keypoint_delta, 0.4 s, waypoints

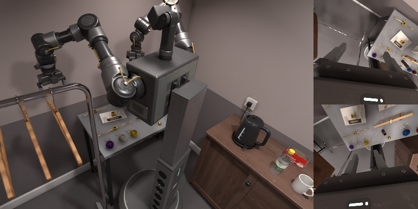R -95 576 1131, -4 98 -19, 83 14 54, 46. L -515 627 864, 0 100 0, 63 0 78, 110. Base. Camera 1038, 6 60 79, 99 -10 0

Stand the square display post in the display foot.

R552612556484485488471486430 L500500499 B500500500
